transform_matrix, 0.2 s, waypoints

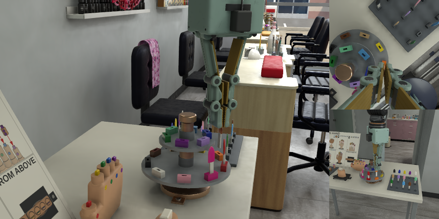R 607 -153 991, 0 0 -100, -76 -65 0, 3. Camera 515 586 1215, 26 -93 -28, -96 -27 2
matrix: 0.646 -0.763 0.000 0.607 -0.763 -0.646 -0.001 -0.153 0.001 0.000 -1.000 0.991; gripper: 0.003

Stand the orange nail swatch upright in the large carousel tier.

matrix: 0.646 -0.763 0.002 0.607 -0.763 -0.646 0.001 -0.153 0.001 -0.003 -1.000 0.991; gripper: 0.000
